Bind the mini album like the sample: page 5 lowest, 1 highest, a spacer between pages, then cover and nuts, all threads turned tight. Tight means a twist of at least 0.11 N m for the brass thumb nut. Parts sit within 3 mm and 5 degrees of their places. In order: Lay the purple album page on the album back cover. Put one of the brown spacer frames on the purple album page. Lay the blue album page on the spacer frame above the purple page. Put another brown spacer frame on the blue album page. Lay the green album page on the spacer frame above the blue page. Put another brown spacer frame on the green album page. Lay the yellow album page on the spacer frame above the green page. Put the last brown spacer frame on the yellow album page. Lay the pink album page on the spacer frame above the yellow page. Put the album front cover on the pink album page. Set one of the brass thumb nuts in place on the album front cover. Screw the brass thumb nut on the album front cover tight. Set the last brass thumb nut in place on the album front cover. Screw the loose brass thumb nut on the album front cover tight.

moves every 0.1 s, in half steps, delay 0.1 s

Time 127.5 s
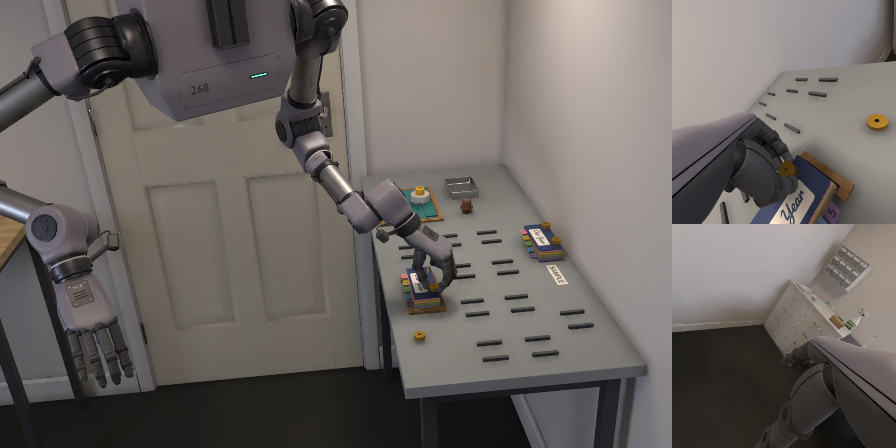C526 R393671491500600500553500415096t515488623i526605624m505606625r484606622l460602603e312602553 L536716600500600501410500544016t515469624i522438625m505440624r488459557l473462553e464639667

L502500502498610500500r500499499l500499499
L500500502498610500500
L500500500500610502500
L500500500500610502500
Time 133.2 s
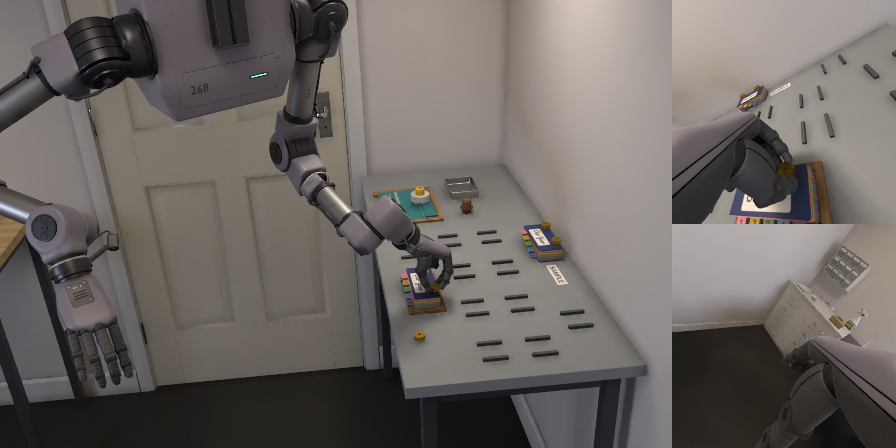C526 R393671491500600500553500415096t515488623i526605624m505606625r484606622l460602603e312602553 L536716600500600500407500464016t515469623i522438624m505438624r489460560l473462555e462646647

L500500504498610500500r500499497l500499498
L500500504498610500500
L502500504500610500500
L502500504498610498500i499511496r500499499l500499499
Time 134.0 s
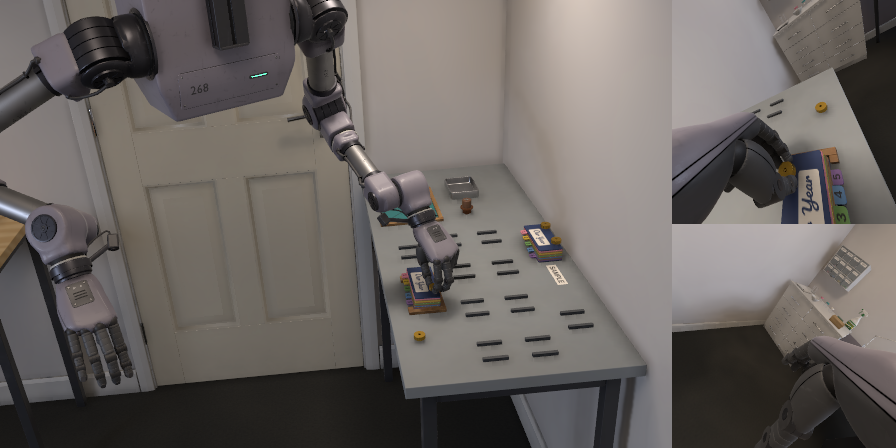C526 R393671491500600500553500415096t515488623i526605624m505606625r484606622l460602603e312602553 L536716600500600501460500592016t515468623i522438625m505437624r488458556l472461552e481633680

L502500500500610502500
L504500500498610502500
L504500498498612502500
L502500498498612502500
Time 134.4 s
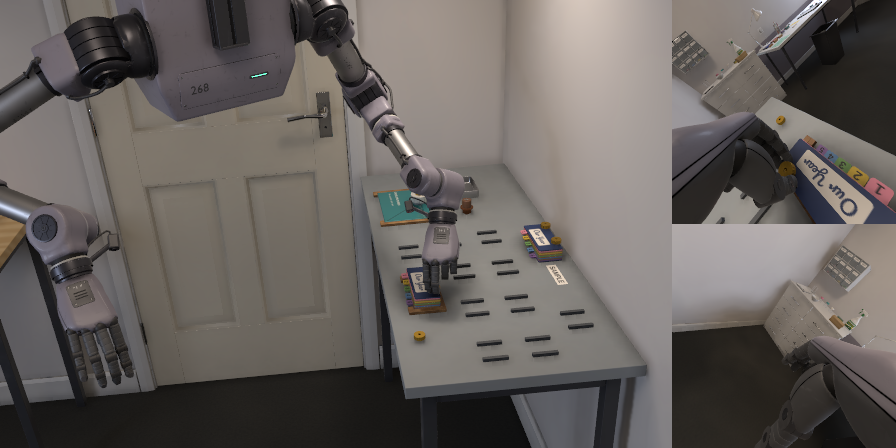C526 R393671491500600500553500415096t515488623i526605624m505606625r484606622l460602603e312602553 L536716601501600500534499594016t515468623i522438625m505437624r488457555l472460551e506627682

L502500496500612502500
L502500496500610502500
L502500496500610500500
L502500496500608500500t502479493i499510497m500509496
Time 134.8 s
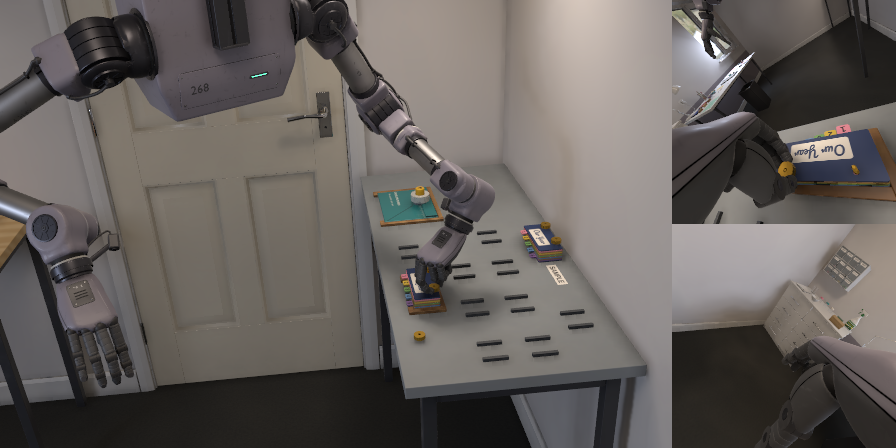C526 R393671491500600500553500415096t515488623i526605624m505606625r484606622l460602603e312602553 L536716601501600500590500544016t515468623i522438625m505437624r488457555l472460551e514634669

L500500496502576502500t501491498i500504499m500504499
L500500498502538502500t500501500i500499500m500500501
L500500500m500499500
hold
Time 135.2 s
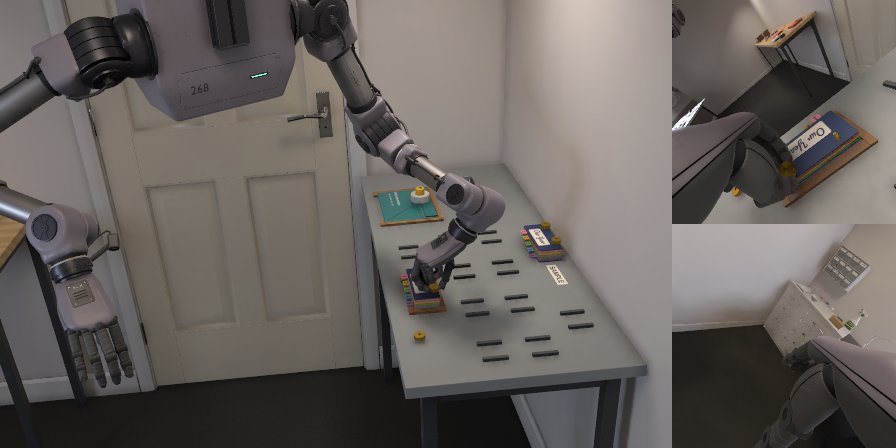C526 R393671491500600500553500415096t515488623i526605624m505606625r484606622l460602603e312602553 L536715600500600500600500501019t515470624i522437625m505437625r488457555l472460551e512642654

Lt500500499i500499500m500499500
Lt500501500i500498500m500497500
Lt500504500i500495500m500495500
Lt500504500i500496500m500496500
Li500498500m500499500r500500501l500500501
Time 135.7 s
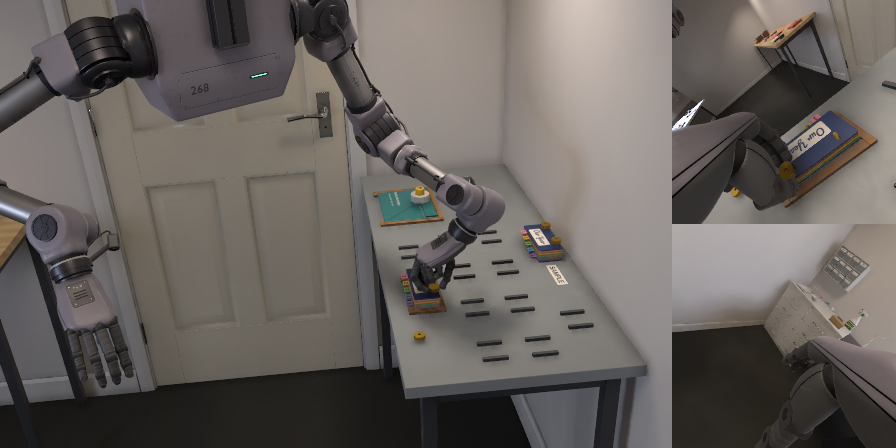C526 R393671491500600500553500415096t515488623i526605624m505606625r484606622l460602603e312602553 L536716600500600500600500501024t515472624i522434625m505433625r488457555l472460551e511642654

L500494500500488500500i500499500m500499500r500501505l500501504
L500490500500470500500i500499500r500503506l500501504
L500492502500438500500t500501501r500502507l500501505
L500496500500408500500r500501505l500501504
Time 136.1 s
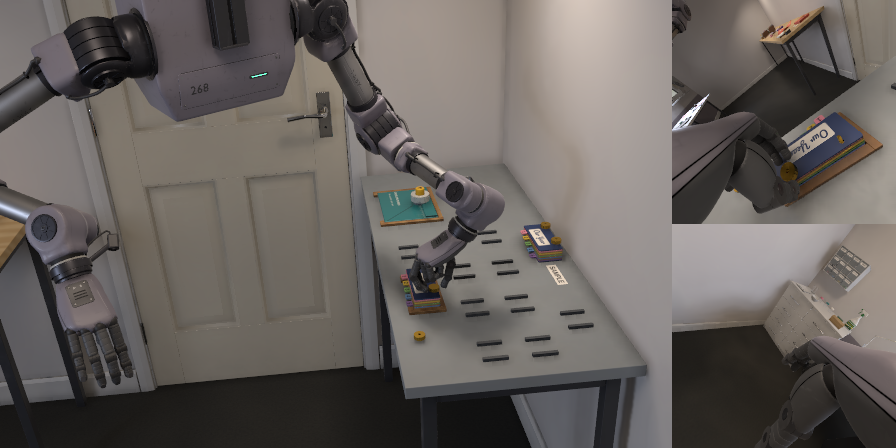C526 R393671491500600500553500415096t515488623i526605624m505606625r484606622l460602603e312602553 L536715600500600500599500510029t515475623i522432625m505431625r488459560l473461554e513641657

L500498502500390500500i500499501r500500504l500501504
L500500500498382500500i500499500
L498500500498382500500
L498500500498386500500
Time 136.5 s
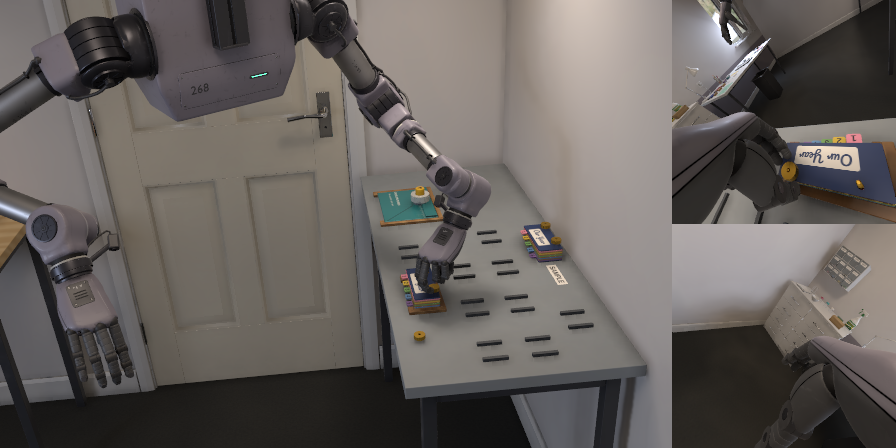C526 R393671491500600500553500415096t515488623i526605624m505606625r484606622l460602603e312602553 L537714600500600501568499573031t515476624i523430626m505431625r489460565l473462559e514630675

L498500500498384498500
L500500500498388498500
L498498498498390498500
L500498498498392498500
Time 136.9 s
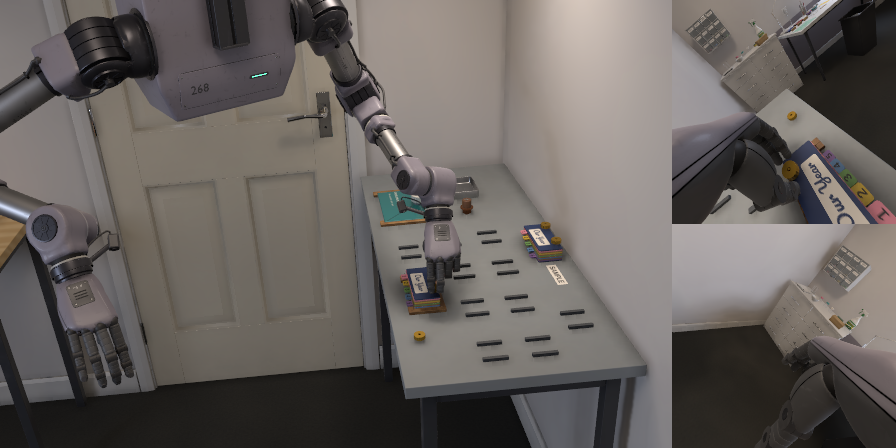C526 R393671491500600500553500415096t515488623i526605624m505606625r484606622l460602603e312602553 L537714600499600501495499600031t515476624i523430625m505431625r489460566l473462559e498628684

L498500498500390496500
L498502500502388498500
L498502498502388498500
L502500498502386498500
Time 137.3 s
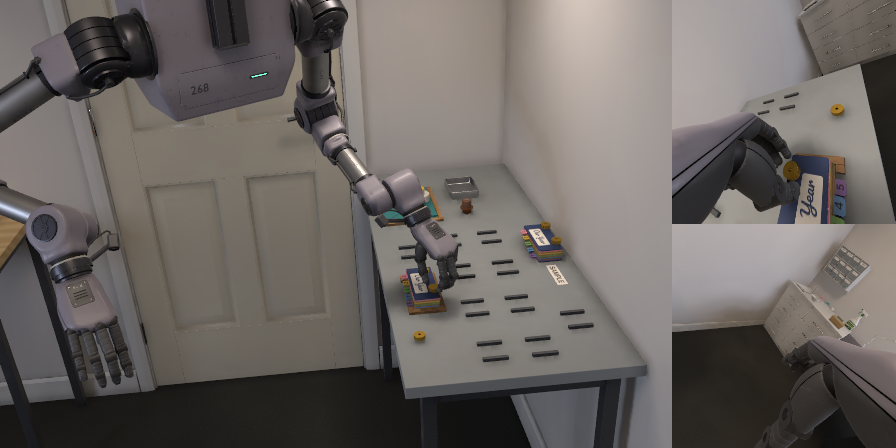C526 R393671491500600500553500415096t515488623i526605624m505606625r484606622l460602603e312602553 L536714600498600500427499568031t515476624i523430625m505431625r489460566l473462559e473635676

L500500498502384496500
L500500498502384498500
L500500500502382498500
L502500498502382500500
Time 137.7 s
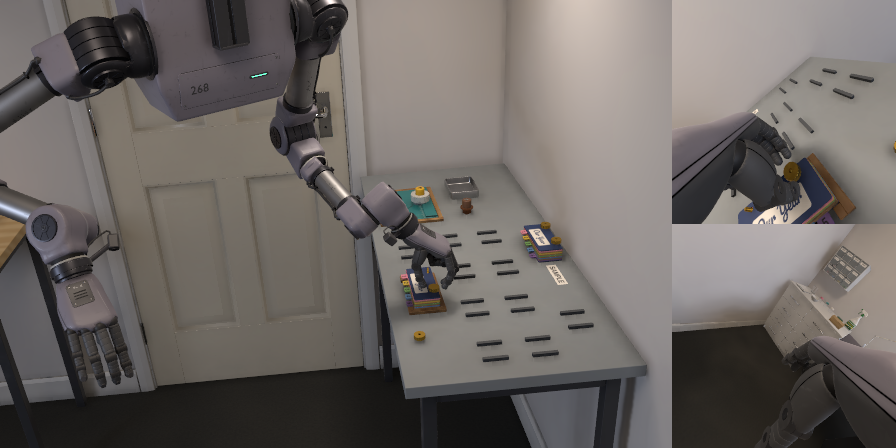C526 R393671491500600500553500415096t515488623i526605624m505606625r484606622l460602603e312602553 L536714600499600499400499495031t515476624i523430625m505431625r489460566l473462559e461642659

L500500500502384500500
L500498498502384500500
L500500500504398502500
L500504498504428502500
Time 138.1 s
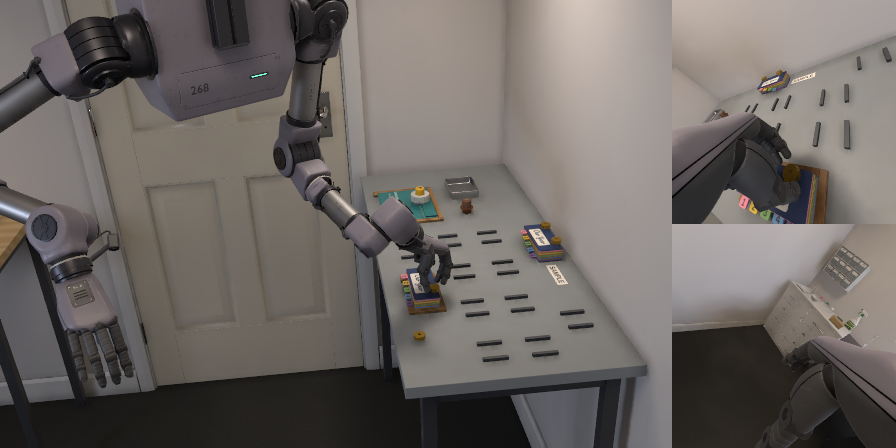C526 R393671491500600500553500415096t515488623i526605624m505606625r484606622l460602603e312602553 L536714600500600498435499424031t515476624i523430625m505431625r489460566l473462559e465649641

L500508500504458502500t500496500i500502501m500502501
L498506500502482502500t500493500i499506500m500506500
Lt500490500i499509500m500509500
Lt501500500i499506500m500505500
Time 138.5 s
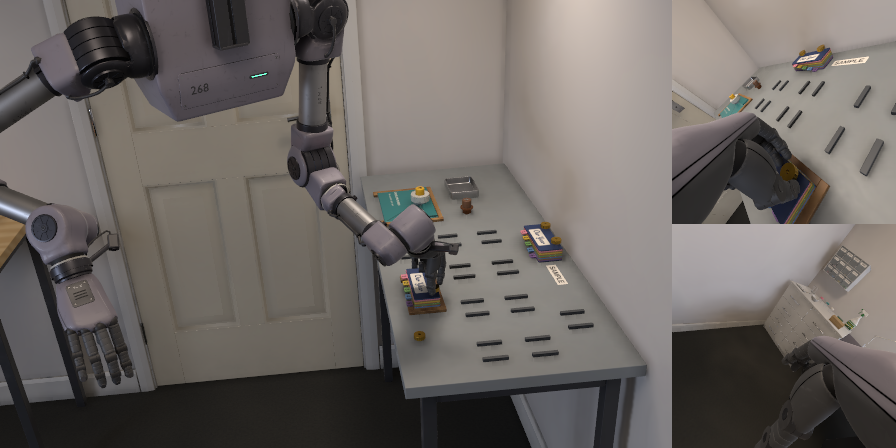C526 R393671491500600500553500415096t515488623i526605624m505606625r484606622l460602603e312602553 L536715600500600500466500406026t515473624i522432626m505433625r489460566l473462559e472651634

L500502502500508500500t500502500i500505500m500505500
L500502502500524500500t501492498i500503499m500502499
L498504500500550500500t502478493i499507497m500506497r500500498l500500498
L498502498500580500500t503467487i499512495m500510494r500500497
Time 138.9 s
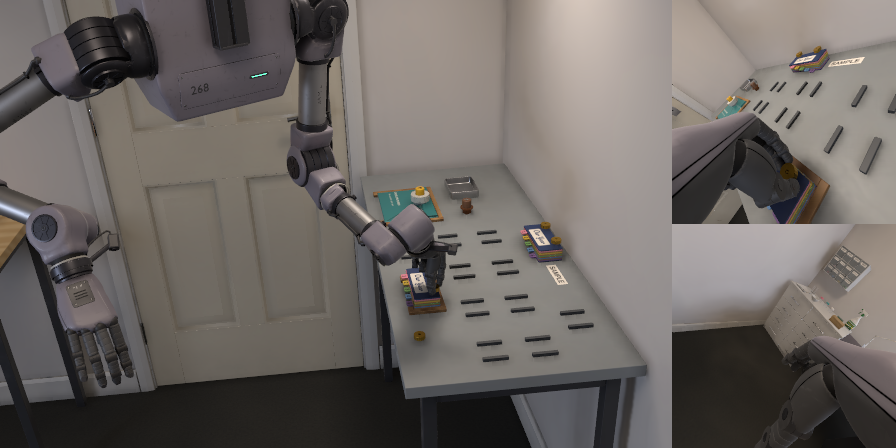C526 R393671491500600500553500415096t515488623i526605624m505606625r484606622l460602603e312602553 L537715600500600500460500408019t515473625i522438626m505439625r489460566l473462559e471651635

L500502502500598500500t503468487i499514495m500512494r500500497l500500498
L500500502500604498500t503470488i499515495m500513494r500500497l500500498
L500500502500606498500r500500497l500500498
L500500502498608500500r500500497l500500498
